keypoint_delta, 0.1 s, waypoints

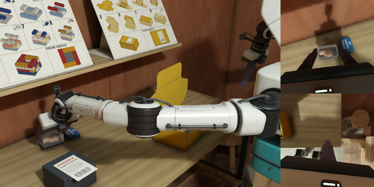R 476 465 1305, -17 97 20, 77 0 64, 0. L -330 567 1001, -41 74 53, 79 0 61, 82. Base. Camera 618, 0 37 93, 100 -1 0

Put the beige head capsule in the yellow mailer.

R502500500499500499499500499 L520479473497499497504500503 B500500500
